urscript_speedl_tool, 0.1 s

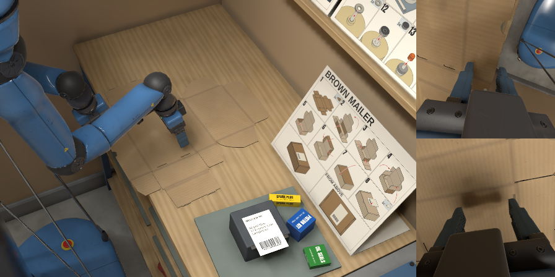R -84 1208 1081, 19 97 11, 49 0 -87, 74. L -299 1211 1100, 28 95 15, -83 31 -47, 40. Base. Camera 1255, 0 75 66, 100 -1 0

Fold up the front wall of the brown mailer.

speedl(in_tool([-0.036, -0.001, 0.137, 0.00, 0.00, 0.00]), a=5) # right
rq_move(54) # right
speedl(in_tool([0.011, 0.039, 0.115, 0.00, 0.00, 0.00]), a=5) # left
rq_move(146) # left
set_base([0.000, 0.000, 0.00])
